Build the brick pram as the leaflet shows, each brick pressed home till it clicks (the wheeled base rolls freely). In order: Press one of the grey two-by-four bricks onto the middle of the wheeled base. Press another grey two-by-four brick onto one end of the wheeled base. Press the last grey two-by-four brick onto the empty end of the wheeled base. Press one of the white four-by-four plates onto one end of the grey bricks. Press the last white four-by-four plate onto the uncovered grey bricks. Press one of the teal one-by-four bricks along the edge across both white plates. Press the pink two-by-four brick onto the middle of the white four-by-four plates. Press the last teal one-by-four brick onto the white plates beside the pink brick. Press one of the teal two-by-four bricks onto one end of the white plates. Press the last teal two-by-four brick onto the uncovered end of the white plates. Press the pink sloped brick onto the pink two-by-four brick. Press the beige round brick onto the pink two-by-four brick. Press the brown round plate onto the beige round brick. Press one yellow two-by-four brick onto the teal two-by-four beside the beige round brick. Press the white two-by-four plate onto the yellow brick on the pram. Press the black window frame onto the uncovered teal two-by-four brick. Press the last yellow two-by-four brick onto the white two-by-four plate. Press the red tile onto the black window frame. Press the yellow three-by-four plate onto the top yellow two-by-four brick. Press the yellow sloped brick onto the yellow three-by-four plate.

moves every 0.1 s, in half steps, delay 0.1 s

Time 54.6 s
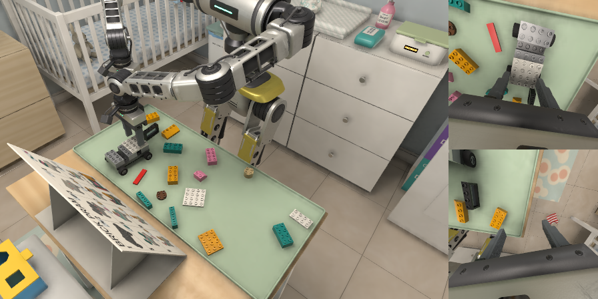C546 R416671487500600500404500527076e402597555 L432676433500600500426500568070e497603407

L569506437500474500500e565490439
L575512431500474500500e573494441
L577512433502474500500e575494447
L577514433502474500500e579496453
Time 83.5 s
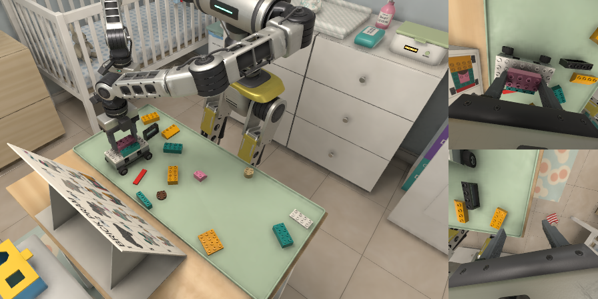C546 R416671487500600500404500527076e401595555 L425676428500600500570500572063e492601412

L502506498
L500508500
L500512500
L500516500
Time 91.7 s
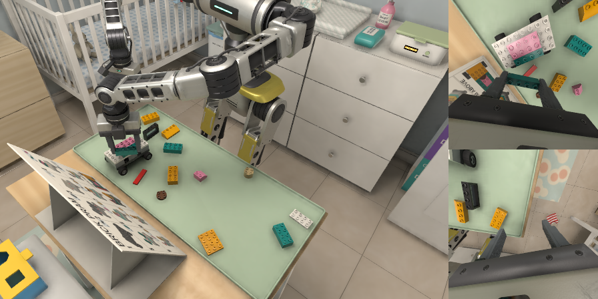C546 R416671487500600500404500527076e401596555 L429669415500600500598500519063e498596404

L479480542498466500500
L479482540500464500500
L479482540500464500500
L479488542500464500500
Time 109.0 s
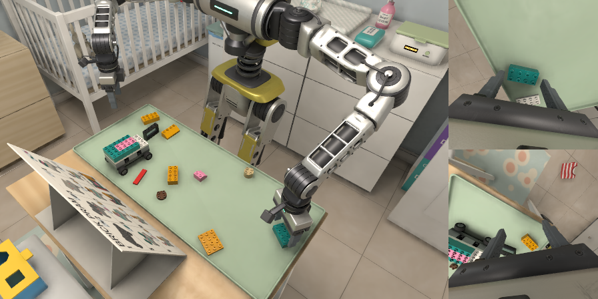C546 R407671478500600500492500600076e401601548 L546689358500600500468500595076e592593394

L502514500
L500504500
hold
hold
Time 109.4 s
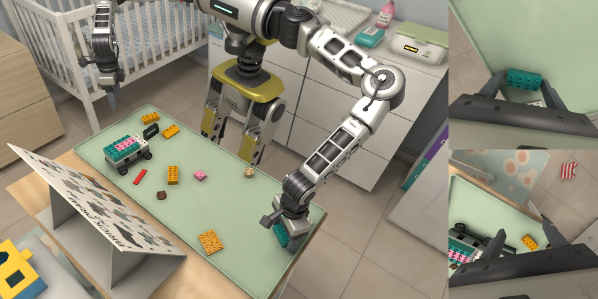C546 R407671478500600500492500600076e401600548 L546693357500600500468500595076e590593393

L500500500500500500477
hold
hold
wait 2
L496482502500498500500
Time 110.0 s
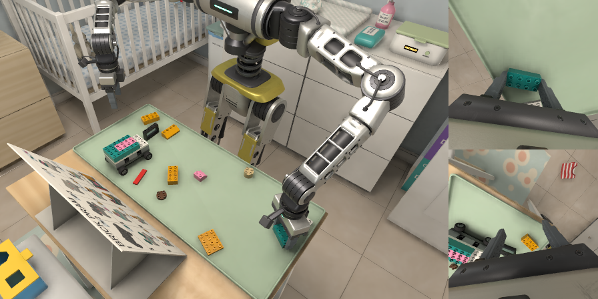C546 R407671478500600500491500600076e401600548 L546693357500600500468500595063e590593393

L490458508500496500500
L472452524500494500500
L443460541500492500500
L425472555500490500500
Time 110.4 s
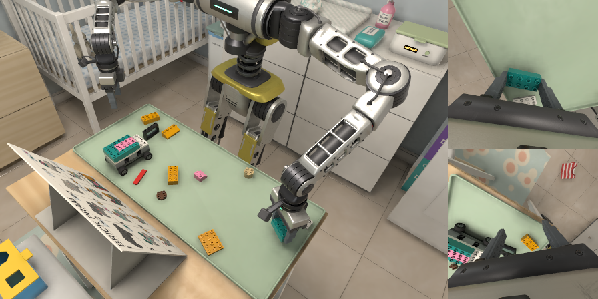C546 R407671478500600500492500600076e401600548 L543686360500600500465500594063e592592394

L419480559500490500500
L421484561500492500500e460496477
L421482561500492500500e450494475
L419482559500490500500
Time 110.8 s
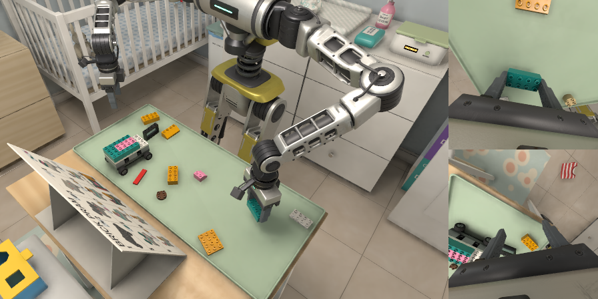C546 R407671478500600500492500600076e401601548 L525681372500600500459500591063e586592391

L421484559502490500500
L421482559502490502500
L421482561500490500500
L421482561500490500500
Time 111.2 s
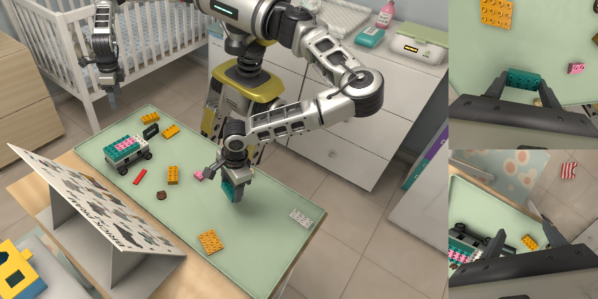C546 R407671478500600500492500600076e401601548 L507677385500600500452500588063e573591385

L421484561502490500500e414494489
L421484559502490500500
L419482559500492502500
L421482559500492502500
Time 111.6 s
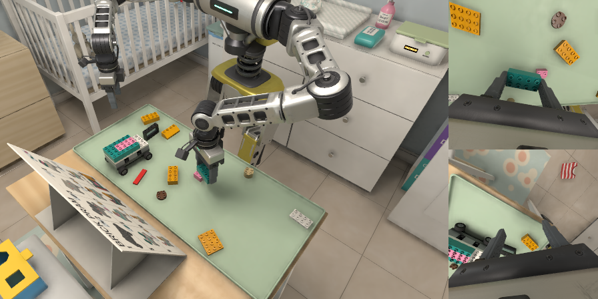C546 R407671478500600500492500600076e401600548 L489673398500600500446500584063e554591382

L421482559500490500500
L421482559500490500500
L419482561500490500500
L421482561500490500500e412494531
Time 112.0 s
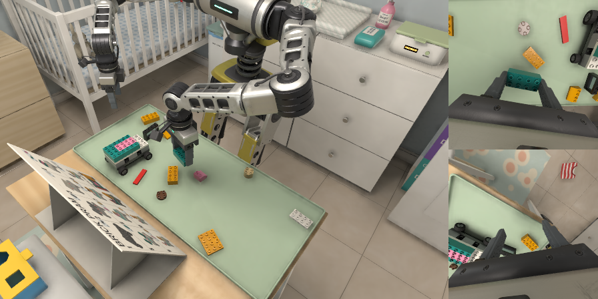C546 R407671478500600500492500600076e401600548 L471669410500600500440500580063e534592384

L421482559500492502500
L421482559500492502500
L421482559500490500500
L419484559500490500500
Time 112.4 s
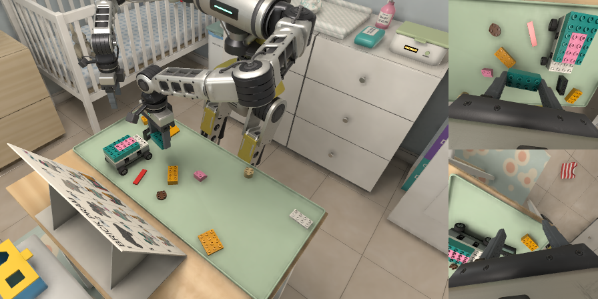C546 R407671478500600500492500600076e401601548 L453665423500600500434500575063e515591392

L421488559500492502500
L437504547500492502500
L462526529500494500500
L482534512500496502500
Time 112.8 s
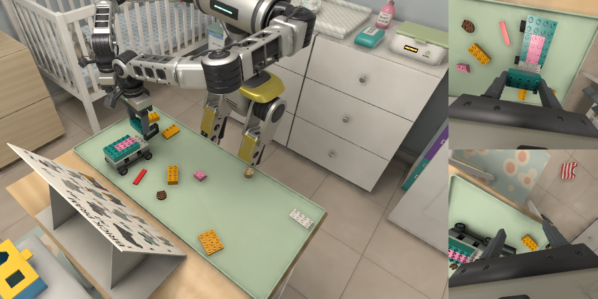C546 R407671478500600500492500600076e401601548 L436663435500600500429500570063e499593404

L494528502
L500518500
L502514500
L500510500
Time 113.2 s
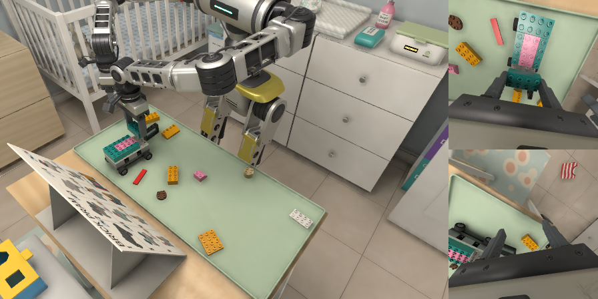C546 R407671478500600500491500600076e401601548 L434669437500600500428500569063e497596406

L500506500
L500502500
hold
hold
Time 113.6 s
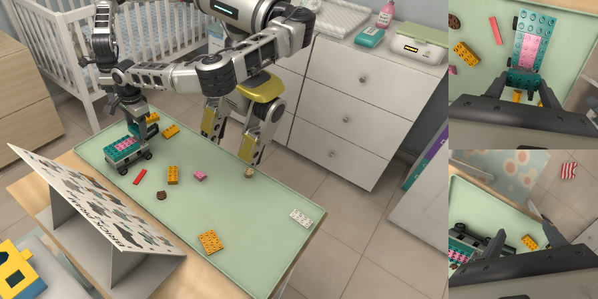C546 R407671478500600500492500600076e401601548 L434671437500600500428500569063e497597406

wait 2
L500508498
L498516498
L498520500
L500520500
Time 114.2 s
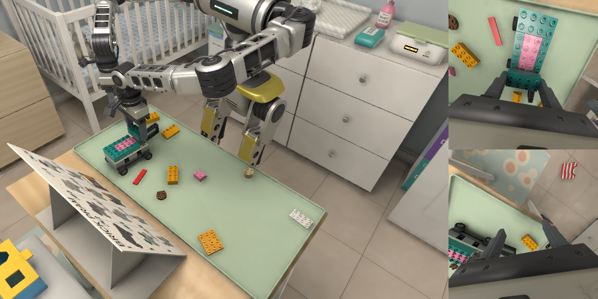C546 R407671478500600500492500600076e401601548 L433673437499600500428500569063e496598407

L500518498
L500514498
L498508500
L498506500
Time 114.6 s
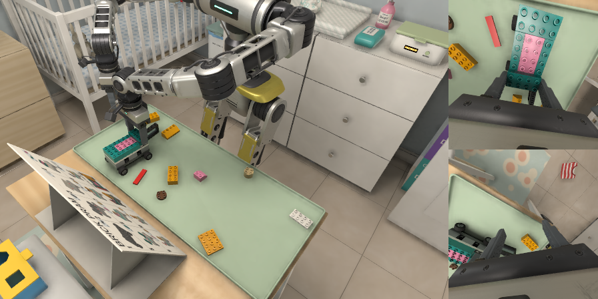C546 R407671478500600500492500600076e401601548 L433677436500600500428500569063e496600407

L500506500
L500508500
L500514500
L500518500
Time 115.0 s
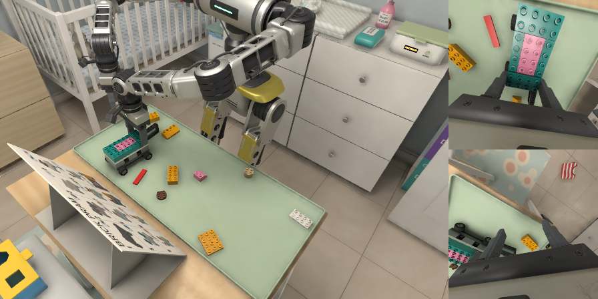C546 R407671478500600500492500600076e401601548 L433678436499600500428500569063e496601408

L502526500500500498500
L502534500
L502536502
L504536502
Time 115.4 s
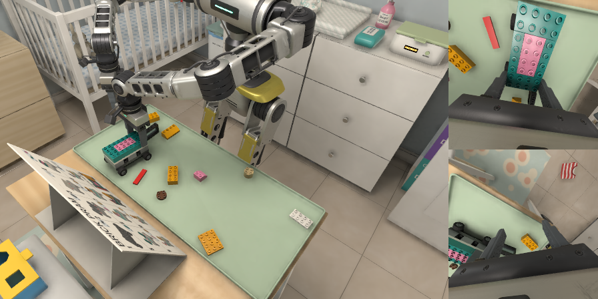C546 R407671478499600500491500600076e401601548 L433679436499600499428500569063e496602409

L504538502
L504534504
L504524504
L504512504
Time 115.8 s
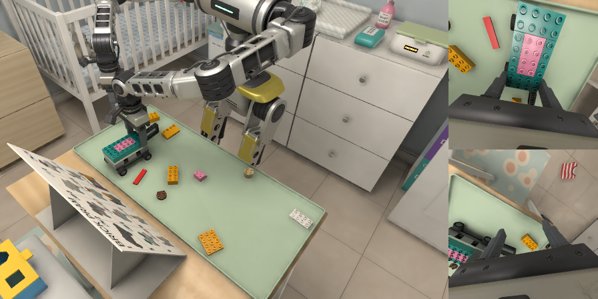C546 R407671478499600500491500600076e401601548 L433679436499600499428500569063e495602409

L504506502
L502502502
L502500502
hold
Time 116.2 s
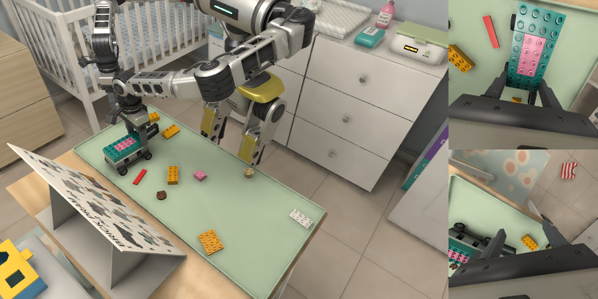C546 R407671478500600500492500600076e401601548 L433679436499600499428500569063e496602408

hold
hold
L500500500500500500510
L500500500500500500509
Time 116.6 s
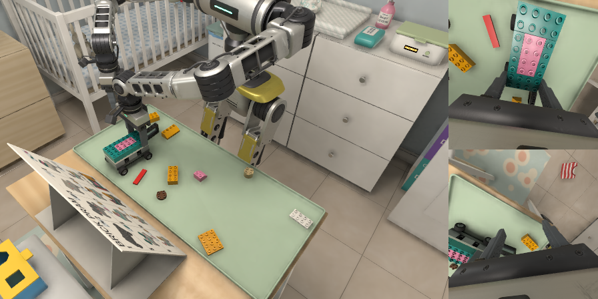C546 R407671478500600500492500600076e401601548 L433679436500600499428500569063e496602408

hold
hold
L500496500
L500472500
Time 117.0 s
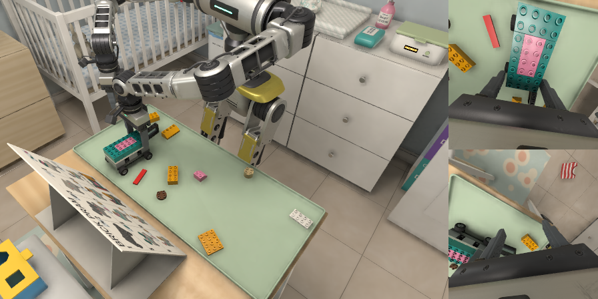C546 R407671478500600500492500600076e401601548 L433679436500600499428500569072e496602408

L506448496
L534454483
L565474467
L581496457e565480439
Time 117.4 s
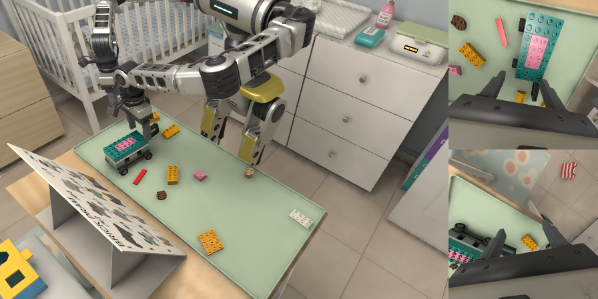C546 R407671478500600500492500600076e401601548 L438670434500600499428500569072e499597404

L589514455
L591520455
L591520455502498498500
L589520453
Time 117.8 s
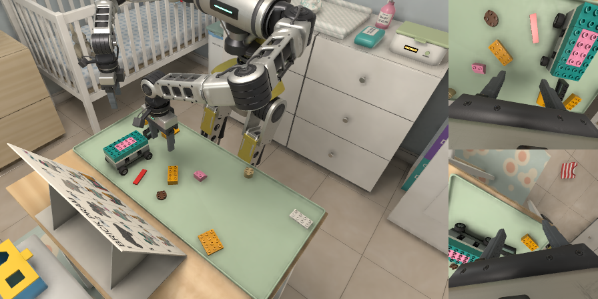C546 R407671478500600500492500600076e401600548 L458673424499600500428500569072e515594391

L589520453
L589520455
L585524457e580494479
L565536467e558504489
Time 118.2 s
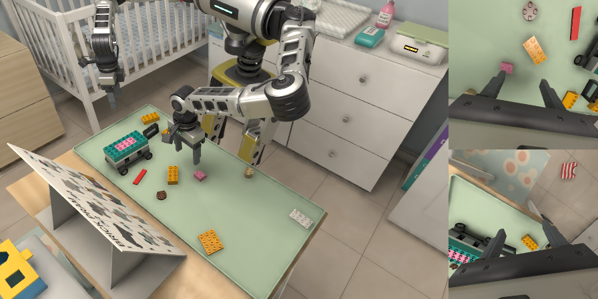C546 R407671478500600500492500600076e401600548 L478677415500600500427500569072e535595384

L540546481
L520538490
L506522496
L498510500498498500500
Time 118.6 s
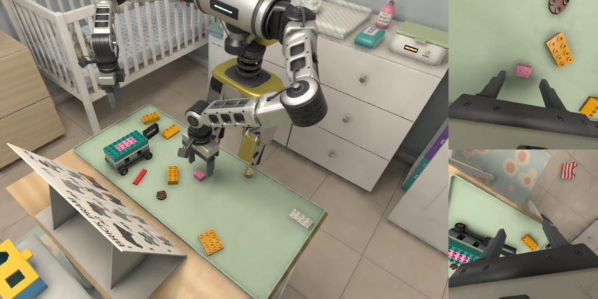C546 R407671478500600500492500600076e401600548 L486685411500600500427500569072e544597383

hold
L500500500500500500500
hold
hold
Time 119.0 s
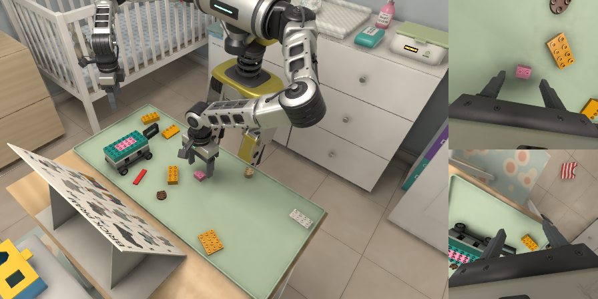C546 R407671478500600500492500600076e401600548 L486686411500600500427500568072e544598383

L498520498500500500472
L498538494
L500536494
L500522500
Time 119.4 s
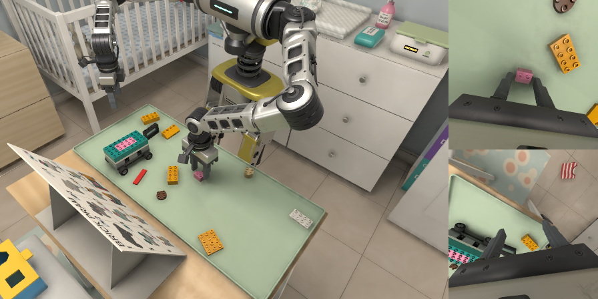C546 R407671478500600500491500600076e401600548 L486691410500600500427500568044e543600383

L500510502
hold
hold
hold
L500500498500500500477
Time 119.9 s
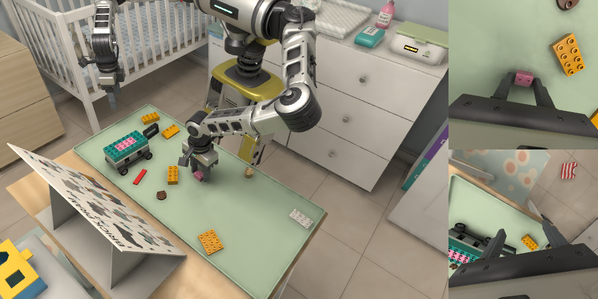C546 R407671478500600500491500600076e401600548 L486693410500600500427500568044e542602384

hold
hold
hold
L496484502
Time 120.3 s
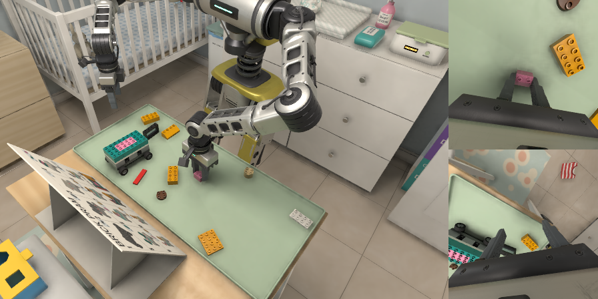C546 R407671478500600500492500600076e401600548 L486693410500600500427500568031e542602384

L490458504
L468444514
L438448525e446476507
L415458533e420480517
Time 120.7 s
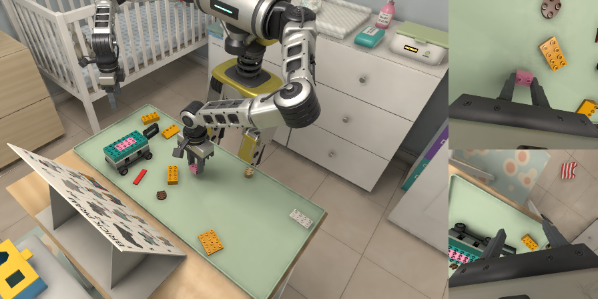C546 R407671478500600500492500600076e401600548 L481684412500600500427500568031e541598383

L407464535
L407466535500502500500
L407466535
L405466537
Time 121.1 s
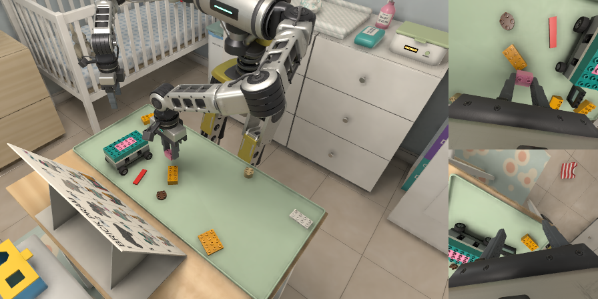C546 R407671478500600500492500600076e401601548 L460676419500600500427500569031e522595388

L405466537
L407466535
L409466533
L420476531
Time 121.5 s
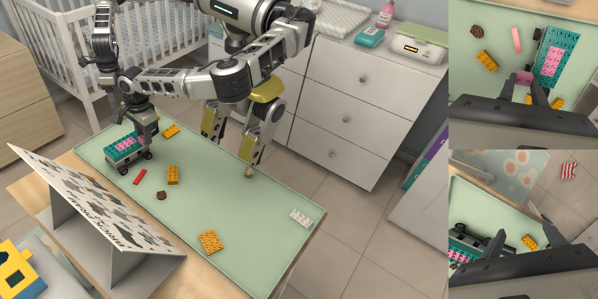C546 R407671478500600500492500600076e401601548 L439668427501600500427500569031e505595398

L440496523
L466512513
L486516504
L498516498
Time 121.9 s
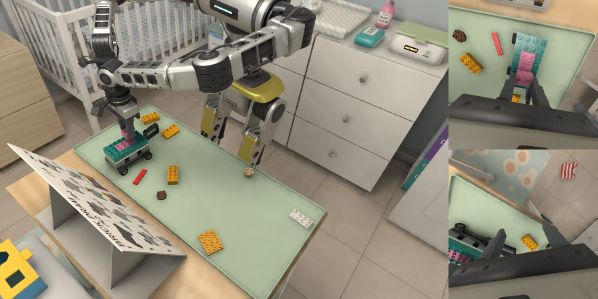C546 R407671478500600500491500600076e401601548 L428668431500600500427500569031e494596409

L500514498
L500512500
L500508500
hold
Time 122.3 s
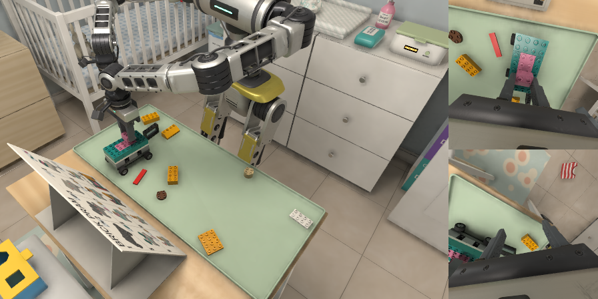C546 R407671478500600500491500600076e401601548 L428671431500600500427500569031e494598409

hold
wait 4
L500504500
L500506500
L500508502
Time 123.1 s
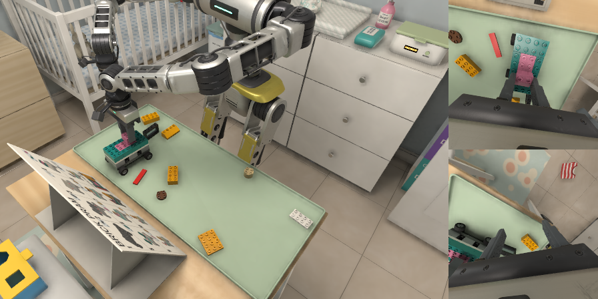C546 R407671478500600500492500600076e401601548 L428671430500600500427500569031e494598409

L500508502
L500508500
L500508500
L500510500
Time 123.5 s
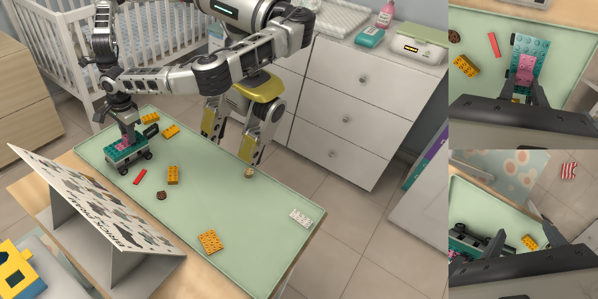C546 R407671478500600500492500600076e401601548 L428673430500600500427500569031e494599410

L500514500
L500520502
L502524502
L502522502
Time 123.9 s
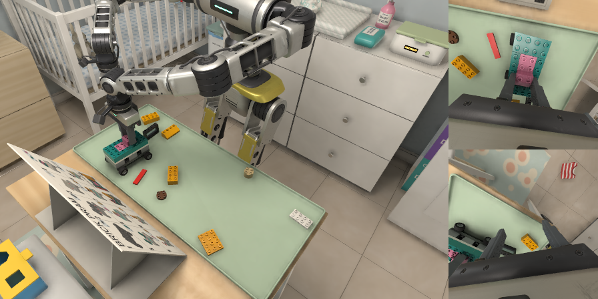C546 R407671478500600500491500600076e401601548 L428674430500600500427500569031e494600410

L502524502
hold
hold
L502518502
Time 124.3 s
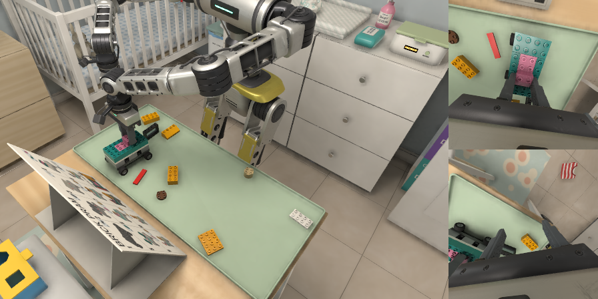C546 R407671478499600500492500600076e401601548 L428674430500600500427500569031e494600410

L502510502
L500506500
L500504500
hold
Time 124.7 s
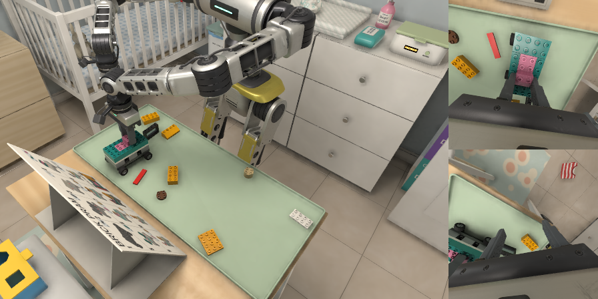C546 R407671478500600500492500600076e401601548 L428674430500600500427500569031e494600410

hold
L500502502500500500510
L500502502500500500509
L500502500
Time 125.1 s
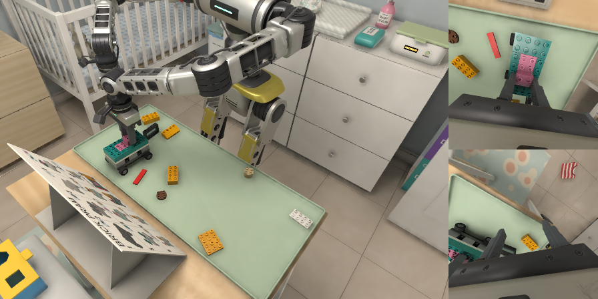C546 R407671478500600500491500600076e401601548 L428674431500600499427500569041e494600410

hold
L500496500
L502470500
L508444498
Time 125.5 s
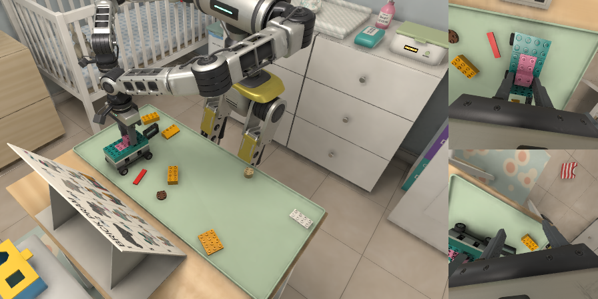C546 R407671478500600500492500600076e401601548 L428673431500600500427500569040e494599410

L542452491500498500500
L578474483502496500500
L596496479502494500500
L602512480500494498500
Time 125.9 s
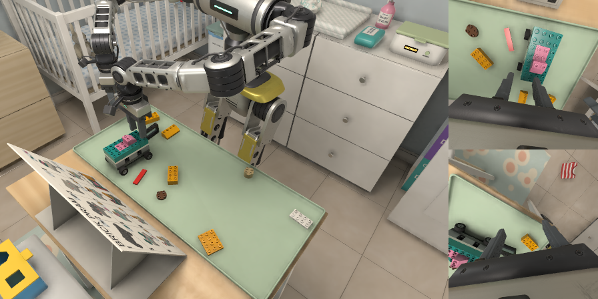C546 R407671478500600500492500600076e401601548 L439665429499600500426499567040e502593401

L604518480500494498500e575488447
L606518480e579494453
L606518480500496498500e581500459
L604520480500494498500e583502465
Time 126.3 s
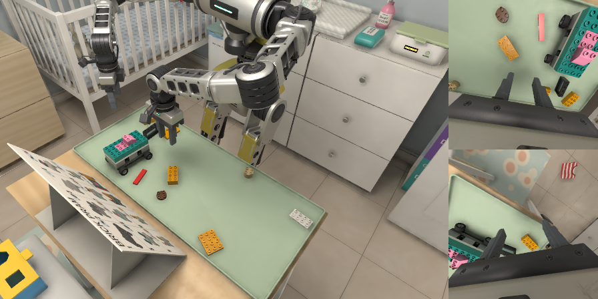C546 R407671478500600500492500600076e401600548 L463668425500600500424500565040e519591389

L604520480500494498500e588502469
L604518480500494500500e594502475
L604516480500496500500e600502482
L604516480500496498500e600500490
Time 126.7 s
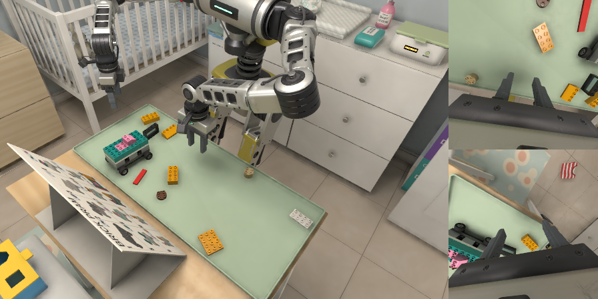C546 R407671478500600500491500600076e401601548 L486672421499600500421500561040e539592383

L604518482500494498500
L602518482500494498500
L604518480500496498500
L600520480500496500500
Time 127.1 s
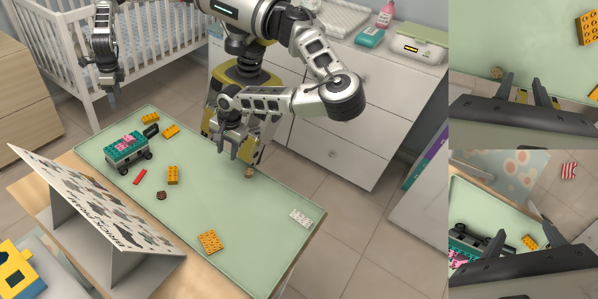C546 R407671478500600500492500600076e401601548 L510676417500600500418500558040e564592383

L580532483500496500500
L556546489500496498500
L528540492
L508526498500498500500
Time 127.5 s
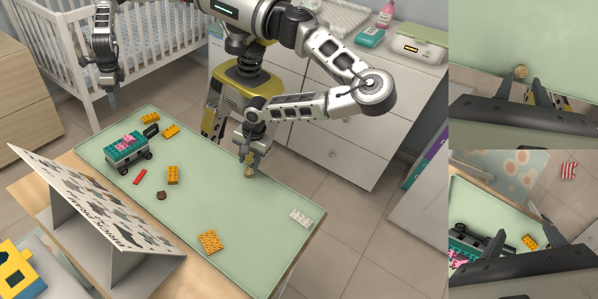C546 R407671478500600500492500600076e401601548 L526684414500600500417500555040e583594389

L502512500
hold
hold
L498500500
L498500500500500500504
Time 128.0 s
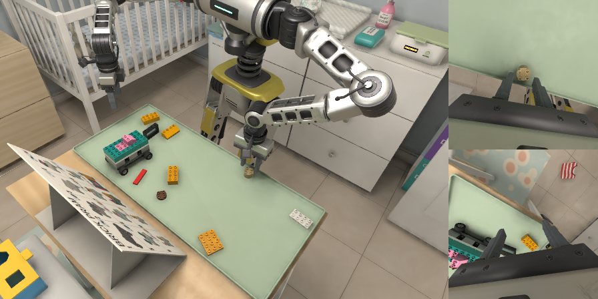C546 R407671478500600500492500600076e401601548 L526686414500600500416500555040e584595390

hold
L500504500
L500520498
L500536494e490518498
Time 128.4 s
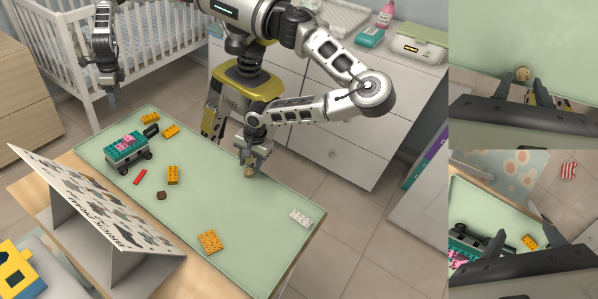C546 R407671478500600500492500600076e401601548 L526686414500600500416500555044e583595389

L500532496e494520500
L500520500e498516502
L500510500
hold
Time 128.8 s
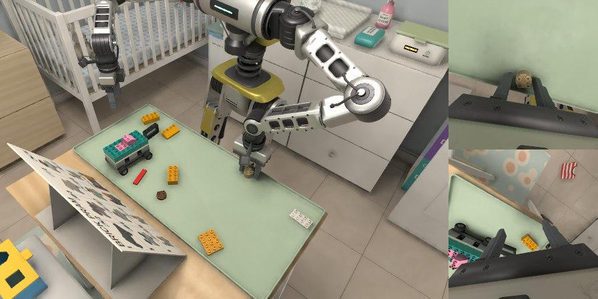C546 R407671478500600500491500600076e401600548 L526693414500600500416500555044e582599389

hold
hold
L500500500500500500477
hold
hold
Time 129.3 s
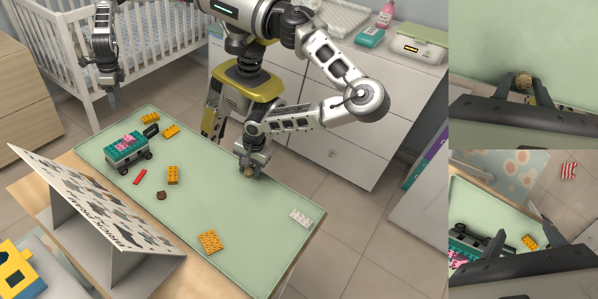C546 R407671478500600500492500600076e401600548 L526693414500600500416500555039e582599389

hold
L496484500
L490460502500504500500
L468450506500506500500
